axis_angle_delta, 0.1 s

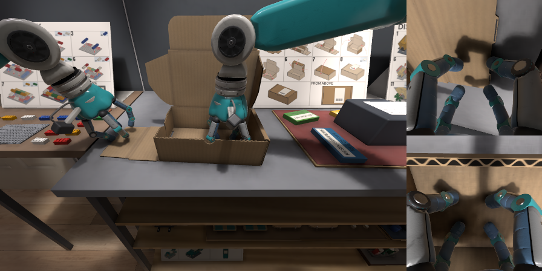R 457 -55 13, 0 -1 -100, 74 67 -1, 47, tips 0 -33 121, 27 0 120, 0 27 120, -27 0 121. L 496 222 23, 25 -27 -93, -61 70 -37, 43, tips 0 29 124, 27 0 123, 0 -27 123, -27 0 123. Base. Head 0 36. Camera 162 0 241, 82 0 -58, 0 -100 0

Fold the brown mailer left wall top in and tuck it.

right position: -0.1 -0.1 -1.8; rotation: 0.93 -0.32 -0.21 0.5; gripper: 5.3; thumb: 0.0 0.1 0.1; index: 0.6 0.0 0.2; middle: 0.0 0.6 0.2; ring: -0.6 0.0 0.2
left position: -0.1 -0.5 -0.3; rotation: -0.84 0.54 -0.09 0.8; gripper: 4.2; thumb: 0.0 -0.1 0.0; middle: 0.0 0.0 0.0; ring: 0.0 0.0 0.0
base: 0.0 0.0 0.0
head: 0.1 -0.1
